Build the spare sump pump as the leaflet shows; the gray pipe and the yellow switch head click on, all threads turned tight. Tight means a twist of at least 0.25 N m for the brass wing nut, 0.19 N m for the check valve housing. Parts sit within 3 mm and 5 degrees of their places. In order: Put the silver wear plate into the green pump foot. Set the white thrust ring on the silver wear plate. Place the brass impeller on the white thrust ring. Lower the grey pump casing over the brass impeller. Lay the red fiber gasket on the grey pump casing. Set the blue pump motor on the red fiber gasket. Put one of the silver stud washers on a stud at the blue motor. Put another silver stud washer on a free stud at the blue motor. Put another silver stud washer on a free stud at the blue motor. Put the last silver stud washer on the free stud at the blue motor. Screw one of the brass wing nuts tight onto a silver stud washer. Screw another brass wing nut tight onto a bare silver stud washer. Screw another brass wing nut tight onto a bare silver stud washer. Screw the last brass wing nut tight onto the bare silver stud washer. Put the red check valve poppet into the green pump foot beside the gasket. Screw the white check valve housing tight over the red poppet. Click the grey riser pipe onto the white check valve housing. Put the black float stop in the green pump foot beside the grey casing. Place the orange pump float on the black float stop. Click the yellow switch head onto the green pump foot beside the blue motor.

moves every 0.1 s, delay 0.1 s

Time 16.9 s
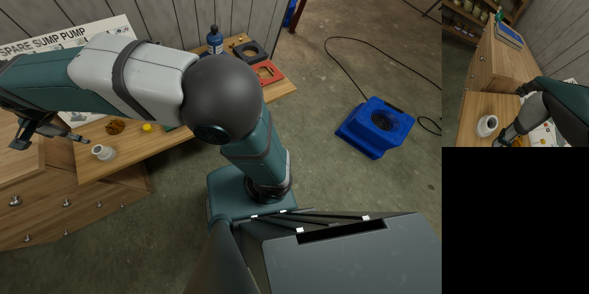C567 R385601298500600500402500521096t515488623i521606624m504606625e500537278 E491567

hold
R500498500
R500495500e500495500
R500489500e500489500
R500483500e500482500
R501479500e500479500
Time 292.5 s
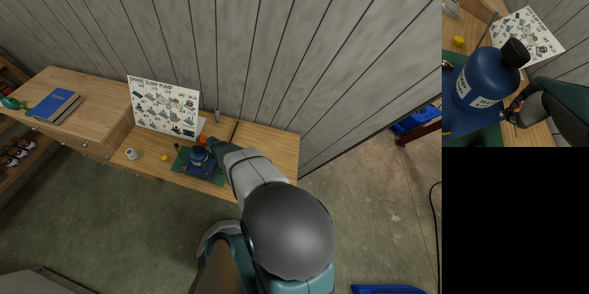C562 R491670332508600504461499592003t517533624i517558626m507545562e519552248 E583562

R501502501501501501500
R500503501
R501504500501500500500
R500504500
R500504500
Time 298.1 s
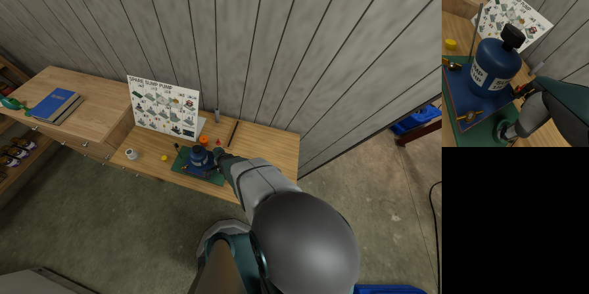C562 R495675318492600495485504599049t515504625i513592625m507544574e521549245 E583562

R485500505
R487500510500498500500
R492501513i502502500
R496500514500500500500i502505500
R502500514500501500500i501507500
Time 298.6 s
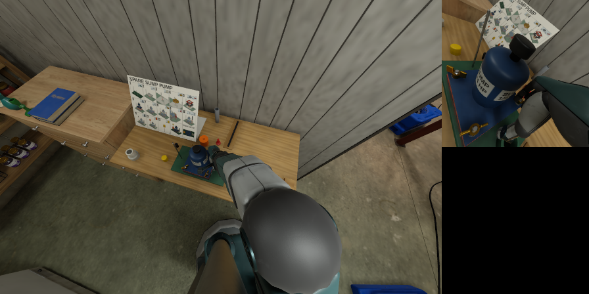C562 R490675321492600494482504598044t516504625i515582626m507544574e518551247 E583562

R507500512500502500500i500508500
R511500509500503500500i500509499
R514500504500503500500i499508499
R514500499500503500500
R513500494i498504499
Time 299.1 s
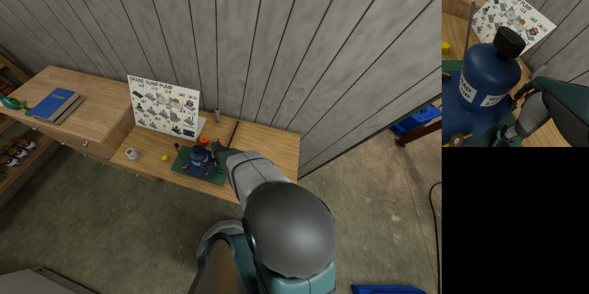C562 R493675326492600494485505599048t516504625i517590625m507544574e520552248 E583562

R511500490
R509500487500501500500i497499500
R504500485500500500500i497496501
R499500486500499500500i498494501
R494500488500498500500i499492501
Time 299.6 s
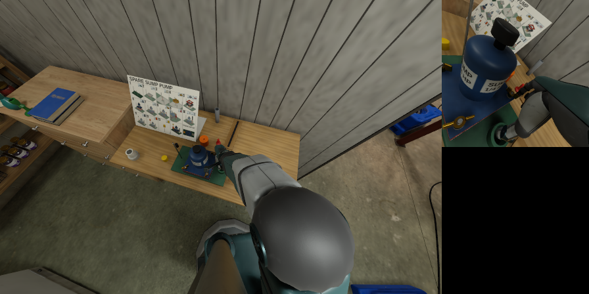C562 R497675321492600495487504599051t515504625i515597624m507544574e521550246 E583562

R490500491499497500500i500491501
R487500495499497500500i501490501
R484500499500497500500i503490501
R484501504500497500500i503493501
R486500509i504496501
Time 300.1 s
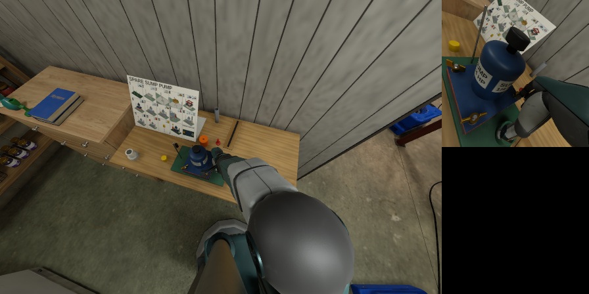C562 R492675318492600494483505598047t515504625i512588625m507544574e519549245 E583562

R491500512i503501500
R495500514i502504500
R501501514500501500500i501507500
R506501513500502500500i501509500
R511500509500503500500i500510500
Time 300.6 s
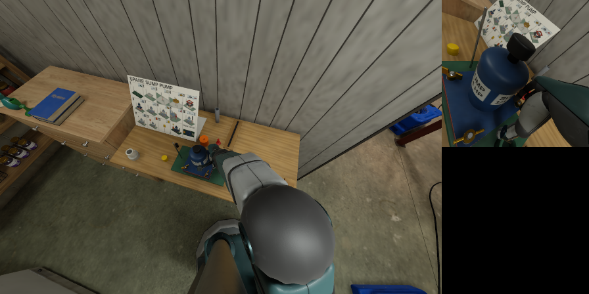C562 R490675324493600494482505598043t516504625i517581626m507544574e518552248 E583562

R514500505500503500500i499509499
R514500499
R513500495500502500500i498504499
R512500490
R509499488i497499500
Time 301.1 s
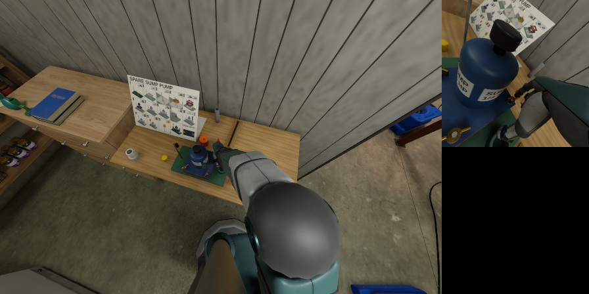C562 R495675325492600494486505599049t516504625i517593625m507544574e521552248 E583562

R504500486i497497500
R499500486500499500500i497495500
R495500487500498500500i498493500
R491500490500498500500i500491501
R487500494500497500500i501491501
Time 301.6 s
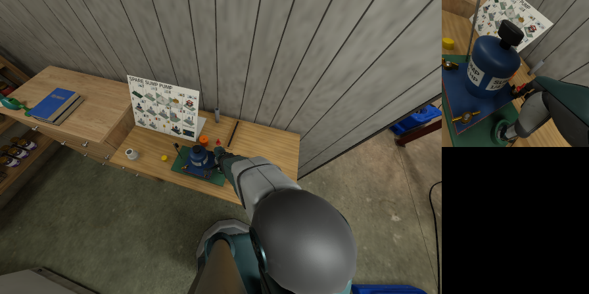C562 R496675319492600494485504599051t515504625i513596624m507544574e521549245 E583562

R484500499500497500500i503491502
R484500504500497500500i503492501
R487500508i504496501
R491500512
R495500514i502504500
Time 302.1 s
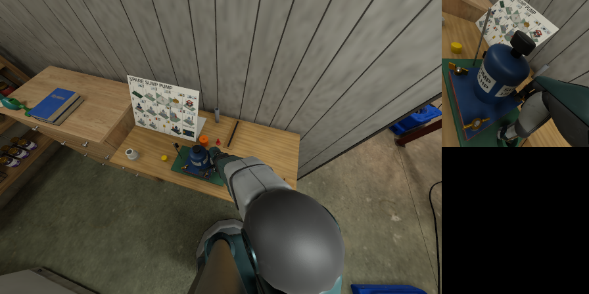C562 R490675320492600494482504598044t516504625i514582626m507544574e519550246 E583562

R500501514500501500500i501507500
R506501513500502500500i501509500
R510500510500503500500i500509500
R513500506500503500500i499508499
R514500500i498507499
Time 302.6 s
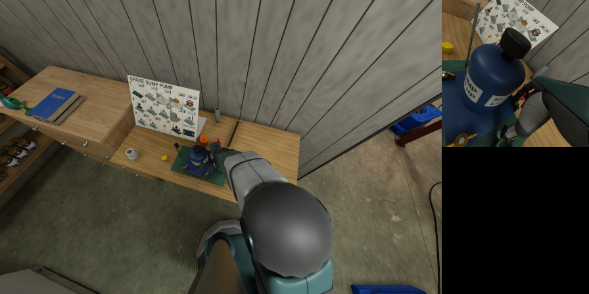C562 R492675326492600494484505599046t516504625i518586626m507544574e519552249 E583562

R514500495500502500500i498505499
R512500491500502500500i497502499
R509500488
R504500486500500500500i497497500
R500500485500499500500i498495501
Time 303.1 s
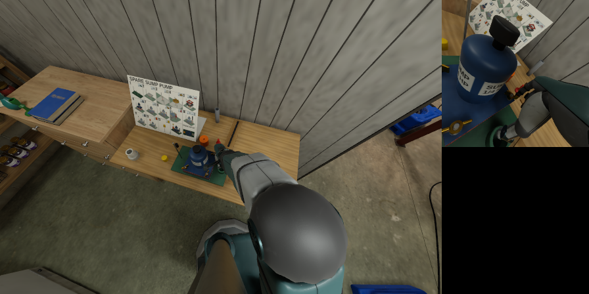C562 R497675323492600494487505599051t515504625i516596624m507544574e521551247 E583562

R495500487500498500500i499493501
R491500490500498500500i500491501
R488500494500497500500i501490501
R485500498500497500500i503490501
R484500504499497500500i504492501
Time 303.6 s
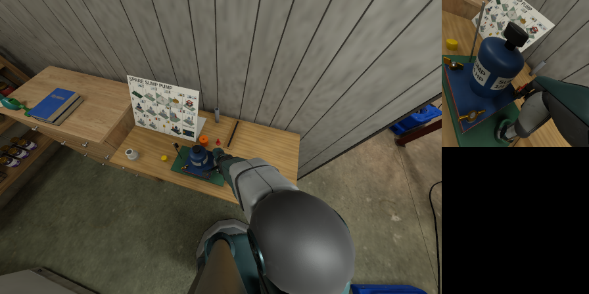C562 R494675318492600495484504599049t515504625i512592624m507544574e520549245 E583562

R485500508
R490500512
R494500514i502503501
R500500514501500500500i501506501
R505500513500502500500i501508500
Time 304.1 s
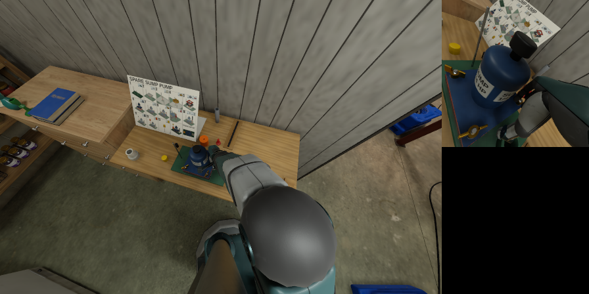C562 R489675322492600494482505598043t516504625i516581626m507544574e518552248 E583562

R510500511500503500500i500509499
R512500507i499509499
R509500503
R505500501500501500500i498505499
Ri497503499
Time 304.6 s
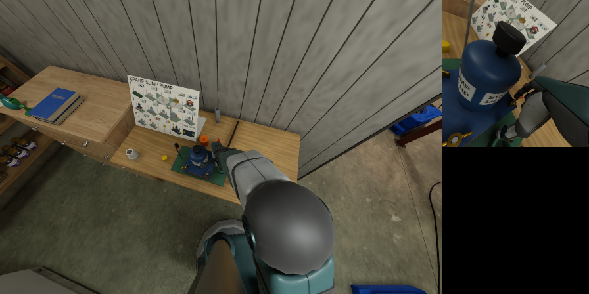C562 R493676326493600494485505599048t516504625i517591626m507544574e520553249 E583562

Ri497501499
hold
R506499498500501500500i498499500
R511499495500502500500i498499500
R511500493i499498500
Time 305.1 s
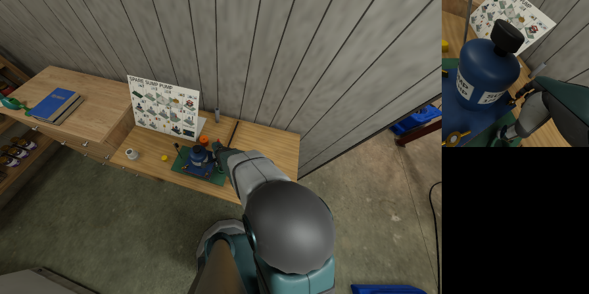C562 R494676326492600494485505599049t515504625i515592625m507544574e520552249 E583562

R509500493i499497500
R506500493500501500500i499495500
R505500494i498493501
R504500494i498491501
R504500495i498489501
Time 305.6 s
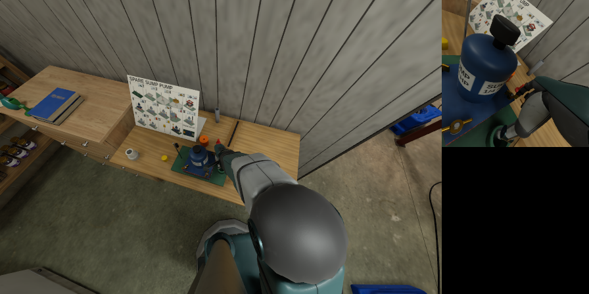C562 R497676323492600494487505599051t515504625i516596624m507544574e521551247 E583562

Ri498487501
Ri498486501
Ri499484501
Ri499483501
R503500497i499482501
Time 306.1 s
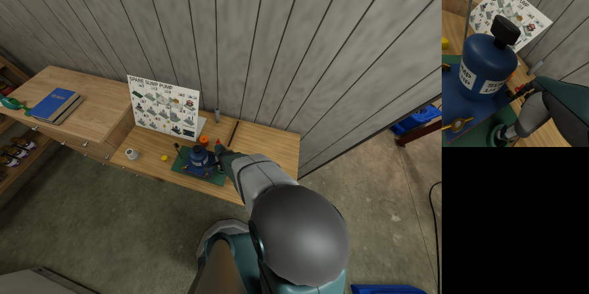C562 R497676322492600495487504599051t515504625i515596624m507544574e521551247 E583562

R501500501i499482501
R499499505500500500500i499481501
R499495506
R498491504
R499486501500500500500i501489499
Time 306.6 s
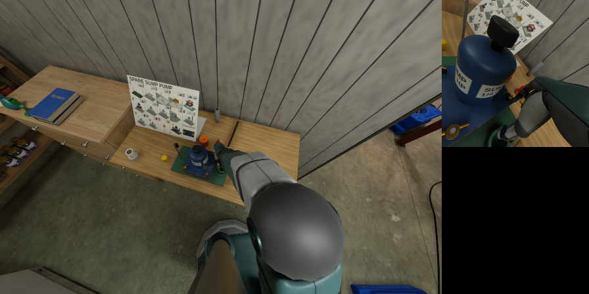C562 R496675325492600494487504599046t516504625i514586626m507544574e521551248 E583562

R499486499i501492499
R500491498i501496500
Ri501509501
Ri501512500
hold
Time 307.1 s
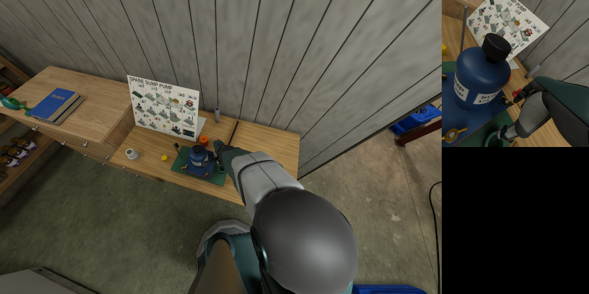C562 R495670325492600494487505599043t516504625i515579626m507544574e521549246 E583562

R500500501
R500503504i500502500
R500507506
R500511505
R500513501
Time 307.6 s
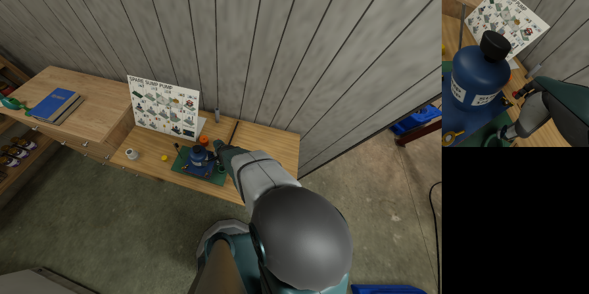C562 R495672327492600494487505599048t516504625i515589625m507544574e521551247 E583562

R503509496
R505504492500501500500
R505501490
R504500489
R503500490
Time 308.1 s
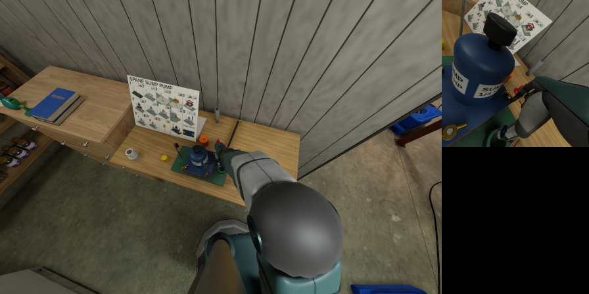C562 R497676325492600494487505599048t516504625i515590625m507544574e521552248 E583562

R502500491
R501500492i499493501
Ri499490501
R501500495i500487501
Ri500485501
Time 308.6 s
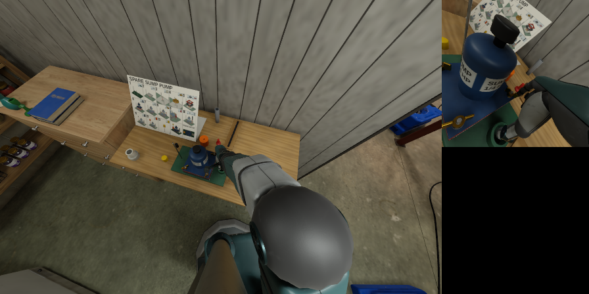C562 R497675322492600495487504599052t515504625i515599624m507544574e522550247 E583562

Ri500483502
Ri500481502
R501500497i500480501
R500500502i501478501
R499499508i501478501
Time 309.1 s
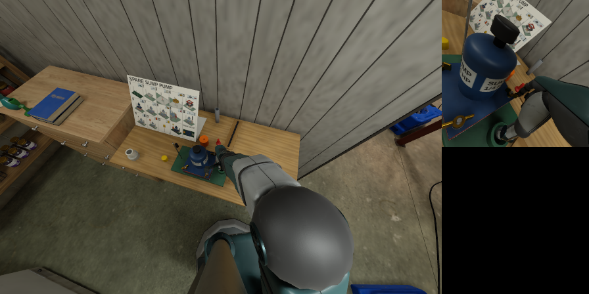C562 R497675322492600495487504599051t515504625i515597624m507544574e522550246 E583562

R498496509i501480500
R497492508i501484500
R497487505
R498485502i501493500
R499489500i500498500
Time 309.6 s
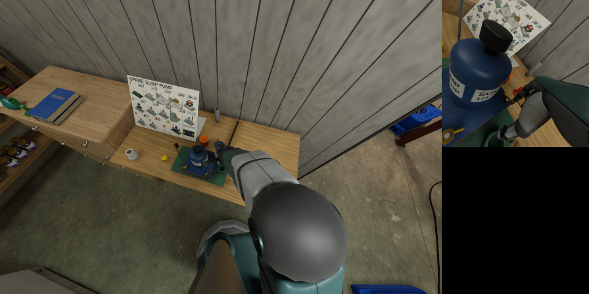C562 R496673326492600494487505599042t516504625i515579626m507544574e521551247 E583562

Ri499510500
Ri499513500
Ri500511500
hold
R500500503
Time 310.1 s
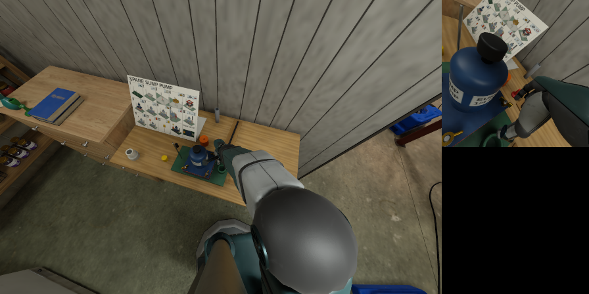C562 R496670327492600494487505599046t516504625i515587626m507544574e522550246 E583562

R500501508500499499500
R500502511
R500502512500499499500
R500501508
hold
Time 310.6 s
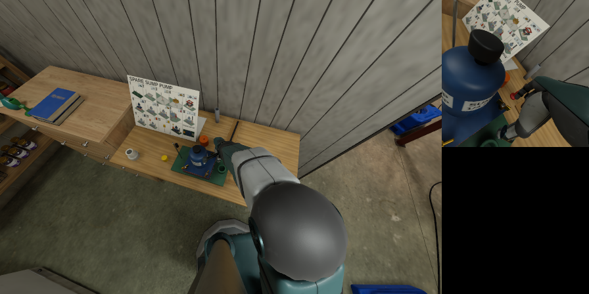C562 R496671331493600494486505599047t516504625i515589626m507544574e521552248 E583562

hold
hold
Ri500502500m500500502
Rt499495500i502507500m499502516
Rt499490500i506511500m498516537
Rt500486499i506513499m499547546
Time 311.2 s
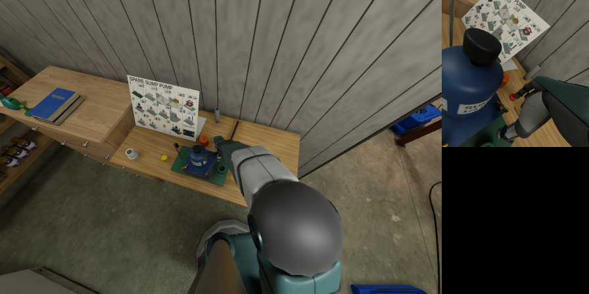C562 R496671331493600494486505599050t515503625i516592626m506543579e521552249 E583562

Rt500489498i506509498m501558532
Rm502541512
Rm501522500
hold
Rt500504501i500498501m500498500
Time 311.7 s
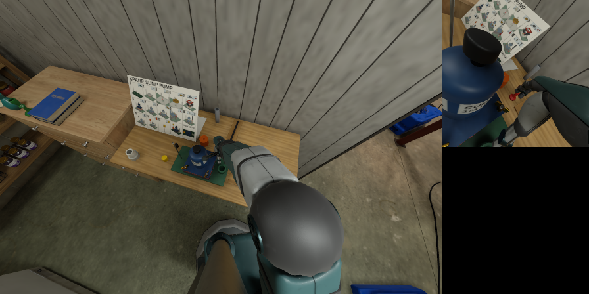C562 R496671331493600494486505599096t515488623i524605624m506602625e521552249 E583562

R501497503t500517501i500483501m500487500
R501494507499499499500i500484501
R500494517499499498500t500513500i500488500m500488500
R500498528499498498500t500513500i500488500m500488500
R500500540499497497500t500514500i500487500m500488500
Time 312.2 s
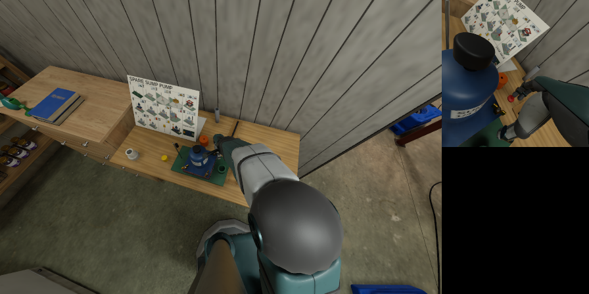C562 R496669335495600493485506599071t515504624i524589625m506592625e521553250 E583562

R501500547498497496500t500514500i500488500m500488500
R501502545499497496500t500511500i500488500m500488500
R501505538499497497500t500508500i500495500m500488500
R501510525500498498500t500502500i500495500m500495500
R501513513t500502500m500496500
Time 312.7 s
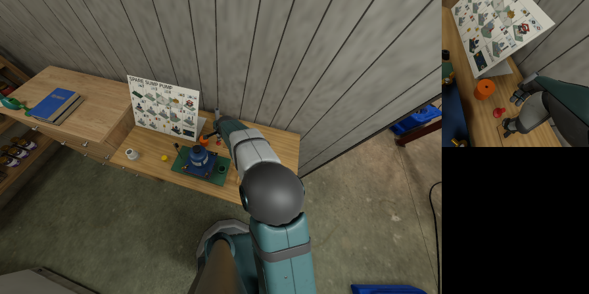C562 R496670356501599490480510598034t515523624i524571625m506572625e520566261 E583562

R501511504t501505499i500496499m500497499
R500505501t501500500i500499500m500499500
Rt501507499i500496499m500497499
Rt500499500i500501500m500500501
hold
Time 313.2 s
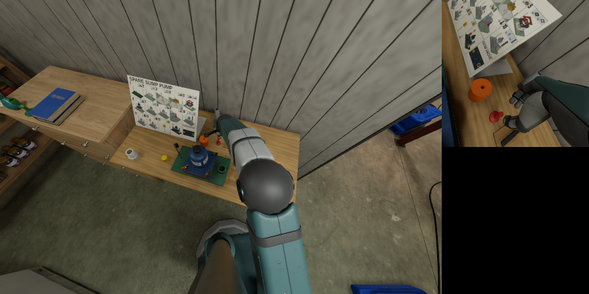C562 R496674359502600490480510597024t516528624i524566625m506567625e520571264 E583562

R500504500i500502501
R500510500
R500519499
R500524499
R500524499
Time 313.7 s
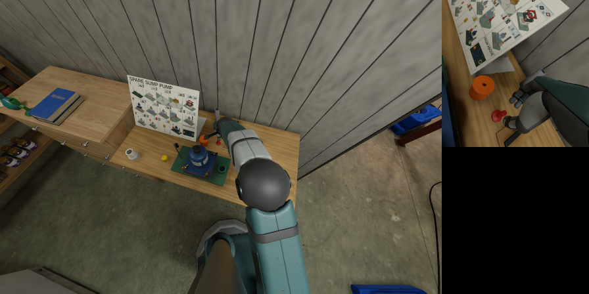C562 R496680359502600490480510597028t515525624i524568626m506568626e520573266 E583562

R500519500
R500512500
hold
hold
Rt500501501i500497500m500497500
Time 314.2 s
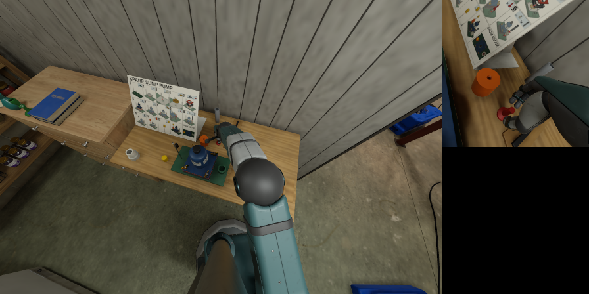C562 R496687359502600490480510597028t515525624i524568626m506568626e519578268 E583562

Rt500504501i500494500m500494500
Rt500505500m500494499
Rt500506500i500494500m500494500
Rt500505500i500494500m500494500
Rt500505500i500494500m500495500
Rt500505500i500494500m500494500
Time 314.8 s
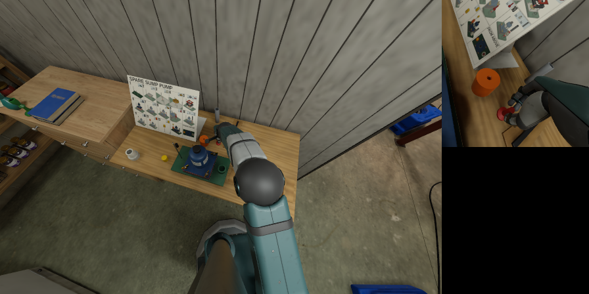C562 R496687359502600490480510597013t515531625i524560626m506560626e519578268 E583562

Rt500505500i500494500m500494500
Rt500501500i500498500m500494500
Rt500505498i499497498m500499498
Rt501509497i499495498m500499498
Rt501510497
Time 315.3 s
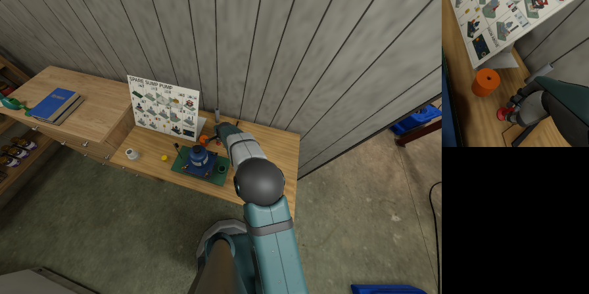C562 R496687359502600490480510597006t515533625i524556626m506553626e519578268 E583562

Rm500498499
Rt501508498
Ri498495498
hold
hold
